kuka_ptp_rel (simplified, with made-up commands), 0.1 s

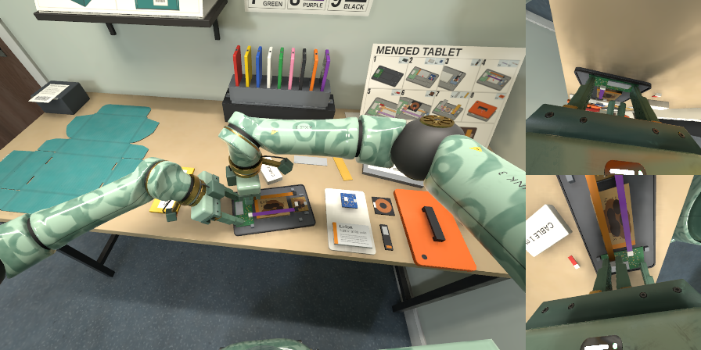R joints 82 9 -93 83 -136 99 132, 472 7 45, 1 1 -100, -100 -7 -1, 10. L joints 53 37 -69 100 -119 61 127, 453 40 22, 6 -66 -75, 100 8 0, 64. Torso joints 306. Base. Head -4 52. Camera 152 -5 536, 62 -5 -78, -7 -100 0

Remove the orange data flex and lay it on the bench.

R: GRIP(0.0)
L: GRIP(63.8)
